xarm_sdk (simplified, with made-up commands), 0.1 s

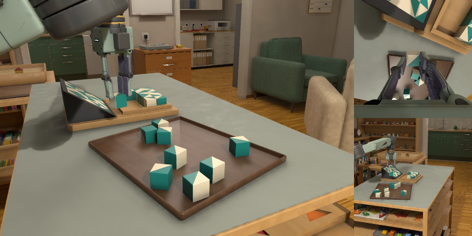R 614 142 116, -1 -1 -100, 93 36 -1, 31. Base. Camera 472 -538 272, 38 86 -33, 91 -41 -2
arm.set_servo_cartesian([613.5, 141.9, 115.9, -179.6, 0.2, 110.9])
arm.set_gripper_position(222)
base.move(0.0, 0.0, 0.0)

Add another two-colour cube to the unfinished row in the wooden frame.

arm.set_servo_cartesian([633.9, 190.1, 115.8, -180.1, 0.0, 106.4])
arm.set_gripper_position(197)
base.move(-0.2, -0.1, 0.0)
